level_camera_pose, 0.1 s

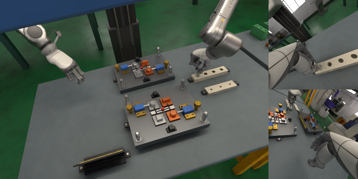R -326 488 538, 0 100 0, 81 0 -58, 40, tips 14 23 134, 26 79 135, 7 79 135, -11 43 71. L 263 570 620, 0 100 0, 46 0 -89, 5, tips 16 -35 135, 17 -64 136, 7 -47 80, -11 -44 71. Base. Camera 643, -8 74 67, 99 11 0
R419622385500600500581500442040t500500500i500500500m500500500r500500500 L566642405500600500546500411005t500500500i500500500m500500500r500500500 B500500500

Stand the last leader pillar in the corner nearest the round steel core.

Rt500499500i500501500m501500500 L566643405500600500546500411000t503475490i504524489m500500496r500500497
